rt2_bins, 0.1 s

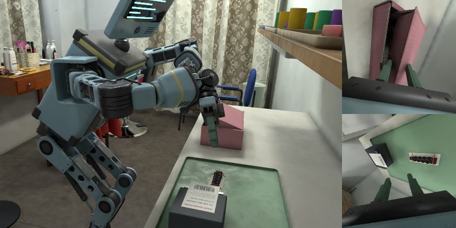R 607 -416 145, 26 -67 -70, 11 74 -67, 44. L 567 13 118, 67 -1 -74, 74 0 67, 38. Base. Camera 652 -1235 484, -21 93 -31, 97 23 4

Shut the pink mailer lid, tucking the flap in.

0 128 115 124 118 136 121 152 128 128 128 128 138 128 174 128 128 128
